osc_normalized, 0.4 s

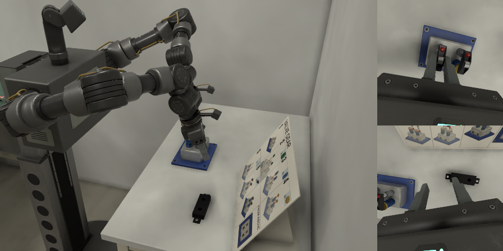R 617 -64 182, 32 12 -94, 36 -93 0, 50. L 519 186 142, 24 0 -97, 1 -100 0, 16. Base. Camera 848 -981 830, -26 83 -50, 95 30 0

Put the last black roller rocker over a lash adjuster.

[0.000, 0.000, 0.000, 0.000, 0.000, 0.000, 0.08, -0.010, 0.003, -0.025, 0.000, 0.000, 0.000, 1.00, 0.000, 0.000, 0.000]
